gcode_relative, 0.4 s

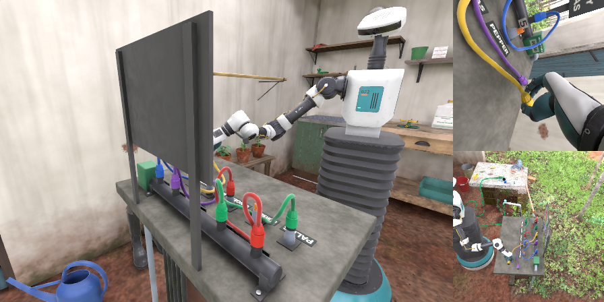R 474 -607 69, -11 -58 -81, 96 -28 8, 19, tips 16 33 123, 24 66 125, 6 67 125, -10 41 58, -22 41 53. Base. Camera 1198 -36 358, -81 -51 -29, -54 84 2

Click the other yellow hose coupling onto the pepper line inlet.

G91 G1 X1.1 Y3.5 Z5.6 A0.0 B0.0 C0.0 S3.8
M100 (thumb) -0.3 2.3 -1.4
M100 (index) -0.4 -1.1 -0.2
M100 (ring) -0.4 0.7 -1.0
